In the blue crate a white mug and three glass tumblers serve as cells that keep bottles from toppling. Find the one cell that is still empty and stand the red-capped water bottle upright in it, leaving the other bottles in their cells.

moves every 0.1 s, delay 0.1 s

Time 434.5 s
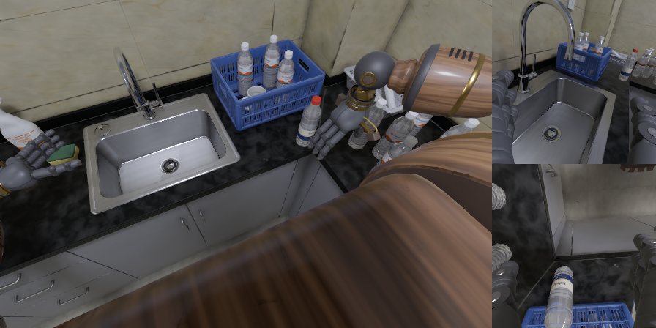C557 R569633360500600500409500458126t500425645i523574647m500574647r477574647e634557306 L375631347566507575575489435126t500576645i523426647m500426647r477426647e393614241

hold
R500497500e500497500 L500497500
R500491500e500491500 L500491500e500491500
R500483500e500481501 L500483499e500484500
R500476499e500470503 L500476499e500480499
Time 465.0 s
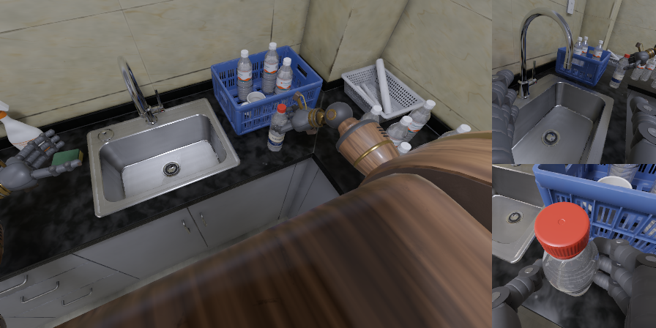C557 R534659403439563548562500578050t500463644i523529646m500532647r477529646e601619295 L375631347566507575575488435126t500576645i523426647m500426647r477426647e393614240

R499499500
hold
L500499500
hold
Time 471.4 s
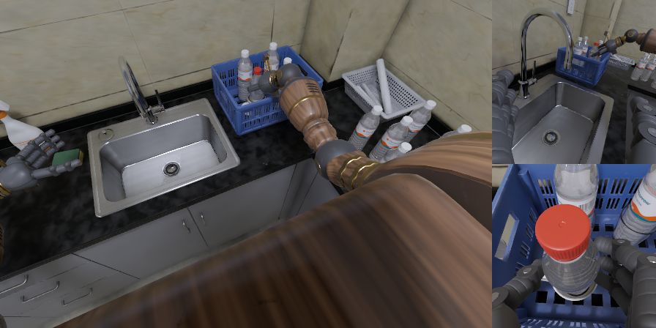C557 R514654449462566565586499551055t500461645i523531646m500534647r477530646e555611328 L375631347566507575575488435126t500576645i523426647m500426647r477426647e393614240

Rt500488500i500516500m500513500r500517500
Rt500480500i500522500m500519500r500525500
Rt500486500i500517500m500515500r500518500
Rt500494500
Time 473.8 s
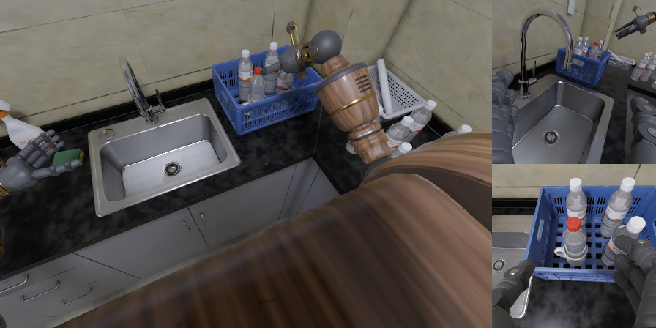C557 R528616425463566565586499551091t500445645i523553647m500553647r477554646e584614318 L375631348566507575575488435126t500576645i523426647m500426647r477426647e393614241

L501500501
R501500500
hold
R500499499
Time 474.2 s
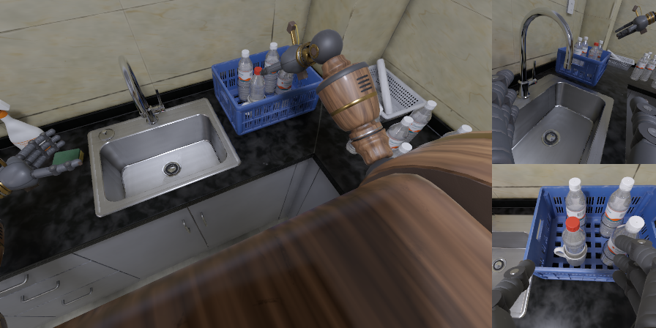C557 R528617425463566565586499551091t500445645i523553647m500553647r477554646e584614317 L375631348566507575575488435126t500576645i523426647m500426647r477426647e393614241

hold
R498500500
R499500500 L499500500
hold
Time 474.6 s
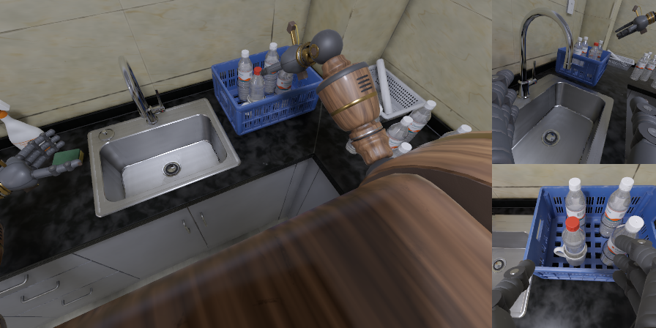C557 R528617425462566565586499551091t500445645i523553647m500553647r477554646e584614317 L375631347566507575575488435126t500576645i523426647m500426647r477426647e393614241

hold
hold
hold
R501499499 L501499499
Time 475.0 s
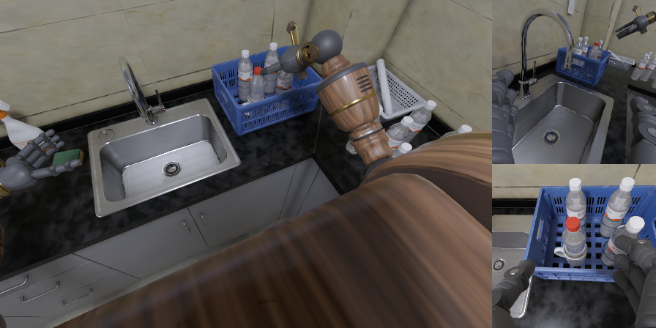C557 R528617425462566565586499551091t500445645i523553647m500553647r477554646e584614317 L375631347566507575575488435126t500576645i523426647m500426647r477426647e393614241

R501499499
R500499499 L500499499
R498500501 L499500500
R498500501
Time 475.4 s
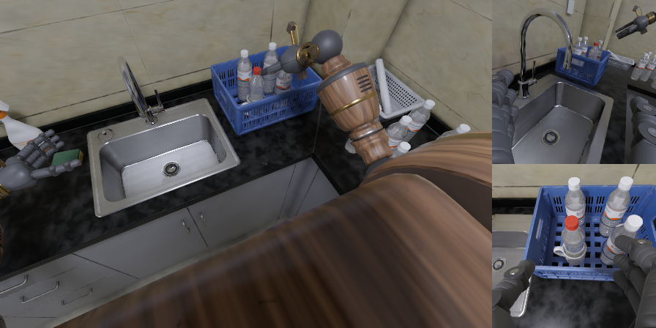C557 R528616425462566565586499551091t500445645i523553647m500553647r477554646e584614318 L375631348566507575575489435126t500576645i523426647m500426647r477426647e393614241

hold
hold
R501499499
hold
L501500501
hold
hold
hold
L500499499
hold
hold
hold
R501499499 L500499499
R502500500 L501500501
done
